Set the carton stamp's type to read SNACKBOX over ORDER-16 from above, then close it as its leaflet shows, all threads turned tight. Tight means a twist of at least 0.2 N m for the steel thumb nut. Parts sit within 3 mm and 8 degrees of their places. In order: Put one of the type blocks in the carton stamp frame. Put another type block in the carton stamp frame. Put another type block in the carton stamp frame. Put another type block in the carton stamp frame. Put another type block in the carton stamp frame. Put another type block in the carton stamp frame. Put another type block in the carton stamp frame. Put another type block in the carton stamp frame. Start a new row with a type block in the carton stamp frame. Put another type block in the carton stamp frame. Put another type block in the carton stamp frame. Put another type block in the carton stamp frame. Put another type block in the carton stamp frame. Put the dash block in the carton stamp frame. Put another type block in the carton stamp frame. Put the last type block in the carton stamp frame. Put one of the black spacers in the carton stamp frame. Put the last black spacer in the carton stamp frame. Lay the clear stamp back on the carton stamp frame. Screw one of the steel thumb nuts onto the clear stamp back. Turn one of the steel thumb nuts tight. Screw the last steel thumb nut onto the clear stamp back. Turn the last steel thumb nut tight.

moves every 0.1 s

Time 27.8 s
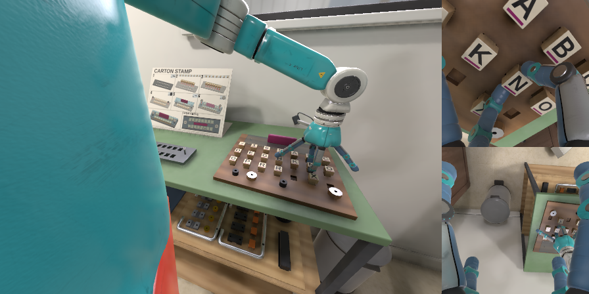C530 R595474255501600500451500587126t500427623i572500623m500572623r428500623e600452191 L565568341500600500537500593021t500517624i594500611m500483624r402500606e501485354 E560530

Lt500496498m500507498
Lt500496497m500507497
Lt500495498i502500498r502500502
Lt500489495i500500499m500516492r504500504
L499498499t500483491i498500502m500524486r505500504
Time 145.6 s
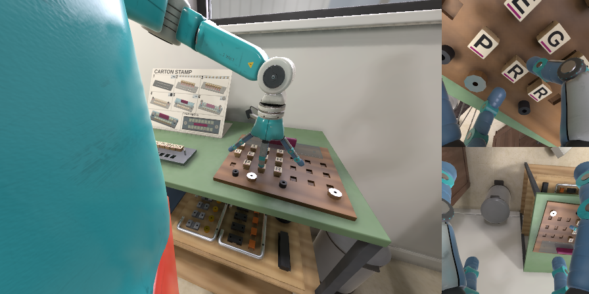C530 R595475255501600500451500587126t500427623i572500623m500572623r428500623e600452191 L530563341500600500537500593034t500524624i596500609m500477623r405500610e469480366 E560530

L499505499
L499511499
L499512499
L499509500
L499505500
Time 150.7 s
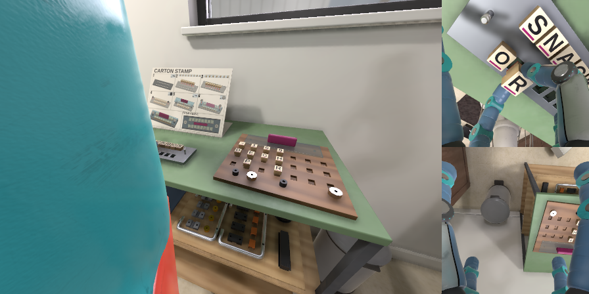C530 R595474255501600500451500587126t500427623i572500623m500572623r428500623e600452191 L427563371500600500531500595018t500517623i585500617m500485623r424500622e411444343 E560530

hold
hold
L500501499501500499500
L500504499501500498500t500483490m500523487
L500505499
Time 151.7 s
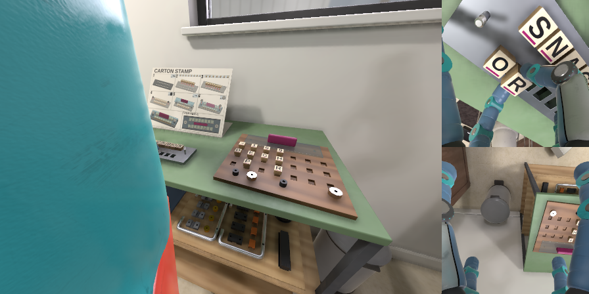C530 R595474255501600500451500587126t500427623i572500623m500572623r428500623e600452191 L427567370502600501532499595018t500516622i585500617m500484624r424500622e412446345 E560530

L499504500
L499503500
L500502500
hold
hold
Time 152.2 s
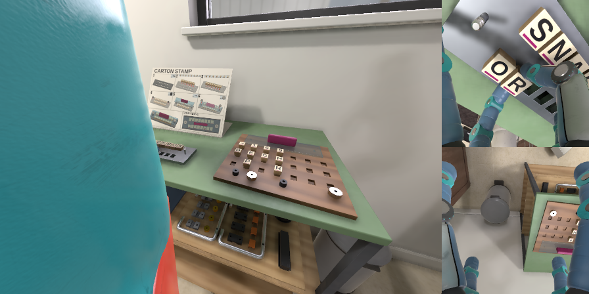C530 R595474255501600500451500587126t500427623i572500623m500572623r428500623e600452191 L427568370502600501532499595018t500516622i585500617m500484624r424500622e413448347 E560530

Lt500487493m500520489
L500498500t500495498m500508497
Lt500501500m500499500
L499496499t500502500m500498500
L499490499t500503500m500497500
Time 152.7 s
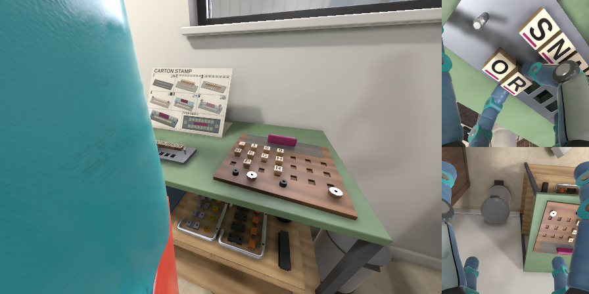C530 R595474255501600500451500587126t500427623i572500623m500572623r428500623e600452191 L427567370502600501532499595023t500518623i585500617m500482624r424500622e413447346 E560530

L502483499t500504500m500497500
L514477498t500506500i505500496m500494499r491500495e491489487
L527475497500501500500t500504500i506500496r486500492
L540482496i506500495r485500490
L548493495500501501500i508500494m500498500r488500491
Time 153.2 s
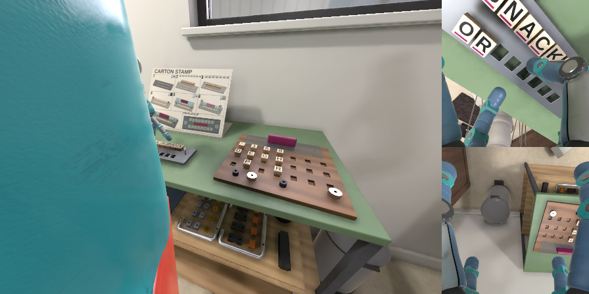C530 R595474255501600500451500587126t500427623i572500623m500572623r428500623e600452191 L440558369501600501532499595034t500523623i590500614m500476623r410500614e410443342 E560530

L552499495t500500501r493500494
L553499495500501500500i505500496
L553498494
L553498494500501500500r496500496
L553499494r498500498
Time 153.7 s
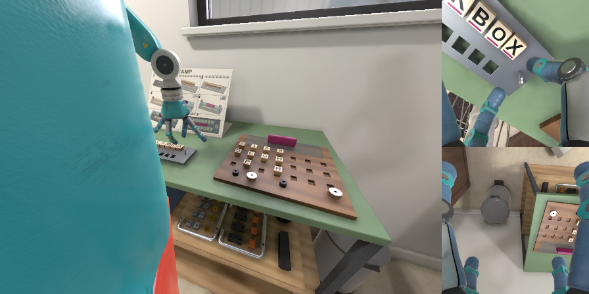C530 R595474255501600500451500587126t500427623i572500623m500572623r428500623e600452191 L469558366501600501534499594034t500523623i596500609m500476623r408500612e419451352 E560530

L553499495500502500500r498500498
L553498494r498500498
L552498494500501500500r498500498
L552499494
L552499495500501500500e540519515
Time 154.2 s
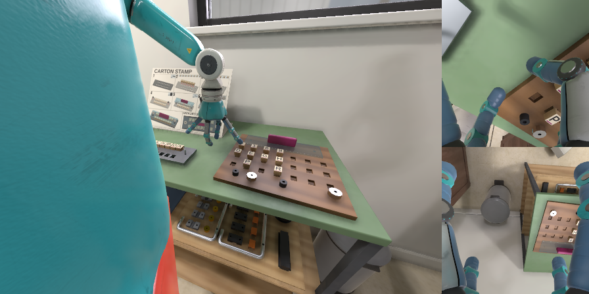C530 R595474255501600500451500587126t500427623i572500623m500572623r428500623e600452191 L498558363500600500536500593034t500523623i596500609m500476623r410500614e435463363 E560530

L550500495e542516512
L545503495500501500500r496500497
L531509496
L515512498
L505508499r497500497
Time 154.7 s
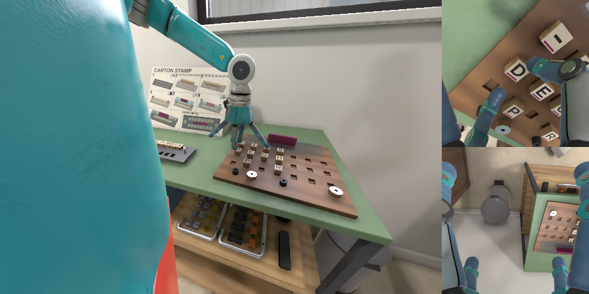C530 R595473255501600500451500587126t500427623i572500623m500572623r428500623e600451191 L514562361500600500537500593034t500523623i596500609m500476623r407500611e452471367 E560530

L501502499r497500497
Lr497500497
Lr498500498
L499500500
L499504500
L500509500r498500498
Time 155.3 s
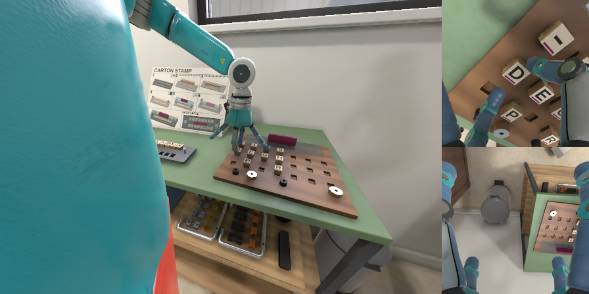C530 R595473255501600500451500587126t500427623i572500623m500572623r428500623e600451191 L515564361500600500537500593034t500523623i596500609m500476623r408500613e453472367 E560530

L500511500r498500498
L500510500r498500498
hold
hold
L499499499r495500496
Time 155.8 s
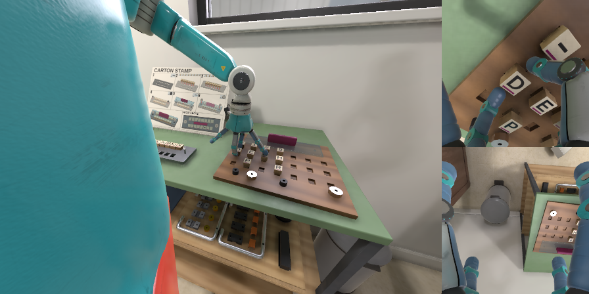C530 R595473255501600500451500587126t500427623i572500623m500572623r428500623e600451191 L515567361500600500537500593034t500523623i596500609m500476623r410500614e454474367 E560530

hold
Lt500493500i503500497m500504501
Lr496500496
Li503500497m500505500r497500497
Li503500497m500505499r497500497
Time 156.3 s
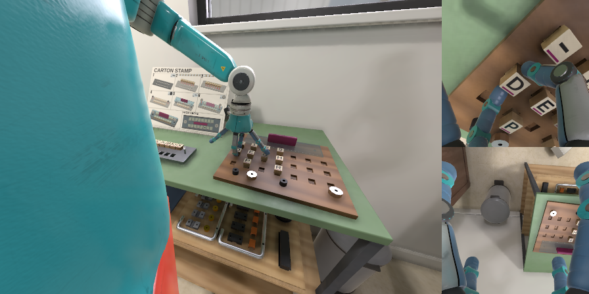C530 R595473255501600500451500587126t500427623i572500623m500572623r428500623e600451191 L515567361500600500537500593024t500517624i598500607m500480624r406500610e454474367 E560530

Li503500497m500504499
Li503500497
Lt500499499m500504499
Lm500506499r497500497
Lt500498498m500507498
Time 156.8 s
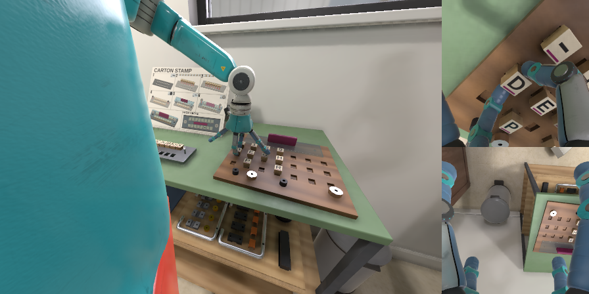C530 R595473255501600500451500587126t500427623i572500623m500572623r428500623e600451191 L515567361500600500537500593022t500517623i601500604m500482624r405500609e454474367 E560530

Lm500507498r497500497
Lt500496498m500507497
Lt500495498m500506497r497500497
hold
Lt500498499i495500505m500505498r500500499
Lt500492496i494500506m500514493r502500502
L499498500t500486492i494500506m500522487r504500504
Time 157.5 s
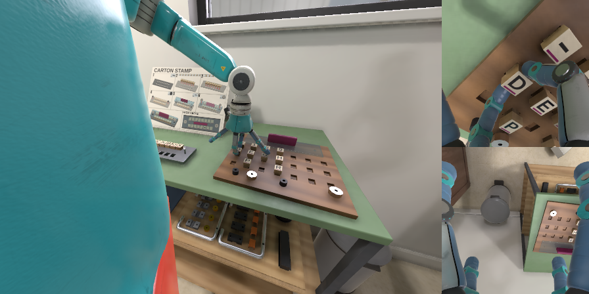C530 R595473255501600500451500587126t500427623i572500623m500572623r428500623e600451191 L515567361500600500537500593020t500518623i598500607m500484623r405500610e454474367 E560530

L499497500t500483491i494500505m500525485r506500505
L500495500i494500505r506500505
L500490500i494500504r506500504
L498482500i495500504r505500503
L489472500i495500504r503500502
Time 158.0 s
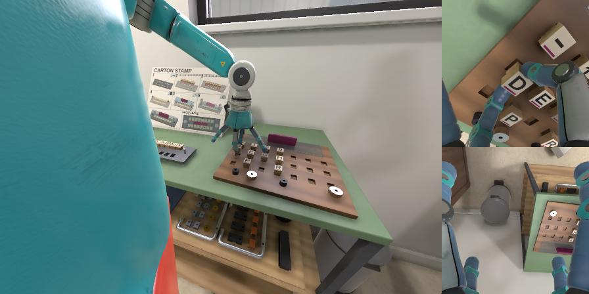C530 R595473255501600500451500587126t500427623i572500623m500572623r428500623e600451191 L515563361500600500537500593018t500517622i589500614m500485623r414500616e453472367 E560530

L479467501i494500504r505500503
L464476503500499500500m500523486r506500503
L452489503
L446497504499499500500i495500503r504500502
L446498504i495500503r505500502
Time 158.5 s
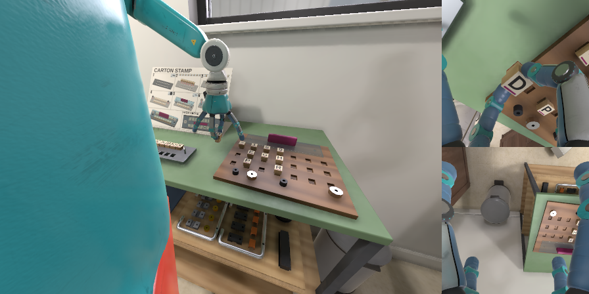C530 R595473255501600500451500587126t500427623i572500623m500572623r428500623e600451191 L495554363500600500536500593018t500517622i583500618m500485623r420500620e434461362 E560530

L446499504500499500500
L446499504500499501500
L446499504500499501500
L446499504500499500500
L446500504500499500500
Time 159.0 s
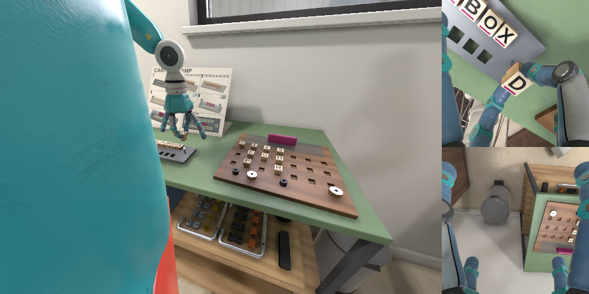C530 R595473255501600500451500587126t500427623i572500623m500572623r428500623e600451191 L467554366500600500534500594018t500517622i579500621m500485623r424500621e417449350 E560530

L446500504499498500500
L445499504
L447500504500499500500
L453508504e490494490
L461516503
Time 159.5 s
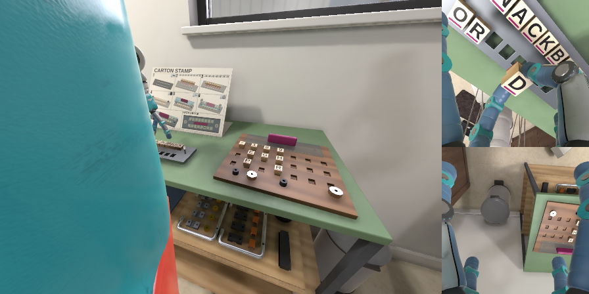C530 R595473255501600500451500587126t500427623i572500623m500572623r428500623e600451191 L439556368500600500532500595018t500517622i579500621m500485623r424500621e410442340 E560530

L476520502
L490518500500499501500
L499511500
hold
hold
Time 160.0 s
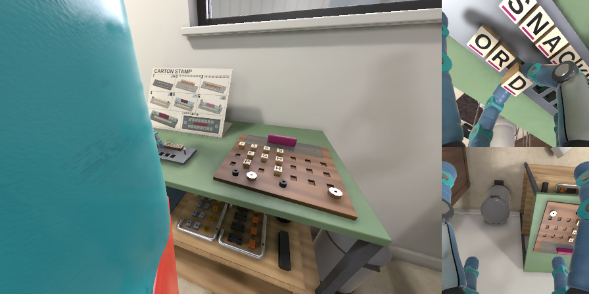C530 R595474255501600500451500587126t500427623i572500623m500572623r428500623e600452191 L432564368500600500531500595018t500517622i579500621m500485623r424500621e411445344 E560530

hold
hold
L500501499500500499500
L499503499501500498500
L499505499
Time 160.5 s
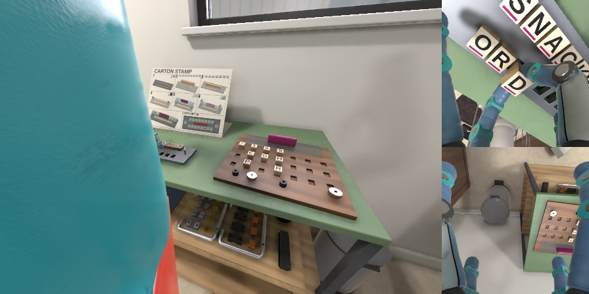C530 R595474255501600500451500587126t500427623i572500623m500572623r428500623e600452191 L432565368501600501531499595018t500517622i579500621m500485623r424500621e412446344 E560530

L500505500
L500505500
L500504500
L500504500
L499505500
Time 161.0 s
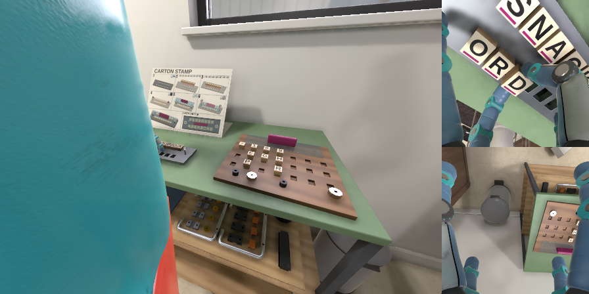C530 R595474255501600500451500587126t500427623i572500623m500572623r428500623e600452191 L433568368501600501531499595018t500517622i579500621m500485623r424500621e413448346 E560530

L499504500
hold
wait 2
Lt500491496m500513494
L500498499t500499500m500501500
Lt500501500m500499500
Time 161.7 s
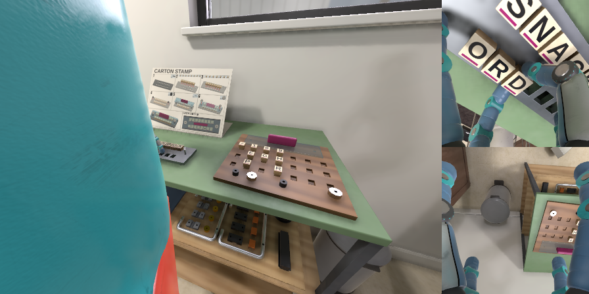C530 R595474255501600500451500587126t500427623i572500623m500572623r428500623e600452191 L433569368501600501531499595020t500518623i579500621m500484623r424500621e413448347 E560530

L499496500t500502500m500498500
L500489500t500504499m500497499
L503482499t500505499i504500498m500494499r495500498
L515476498500501500500t500505500i510500494m500494500r488500493
L530474496t500502501i513500491r486500492
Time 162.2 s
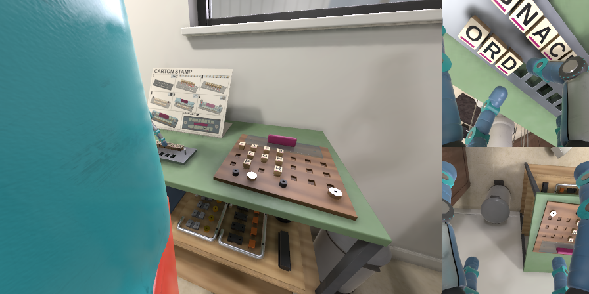C530 R595474255501600500451500587126t500427623i572500623m500572623r428500623e600452191 L437561368501600501532499595032t500524622i584500618m500478623r418500618e411445343 E560530

L543482495500501500500i511500492r486500491
L551493494500501500500i509500493r490500493
L555499494i506500495r493500495
L556499493500501500500
L555498493500501500500r498500498
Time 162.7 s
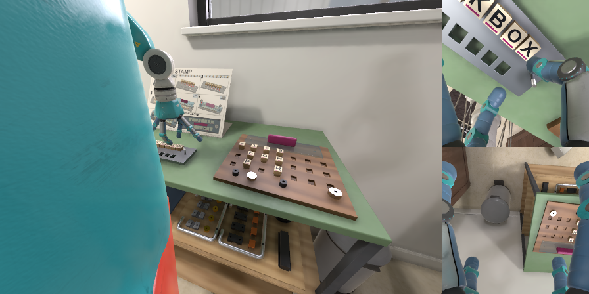C530 R595474255501600500451500587126t500427623i572500623m500572623r428500623e600452191 L465558364501600501534499594033t500524623i594500610m500477623r404500609e417449350 E560530

L555498493500501500500i502500498r499500499
L554499494500501500500
L554499493500501500500r497500497
L555499493500501500500i503500497r497500497e537521520
L555498493500502500500
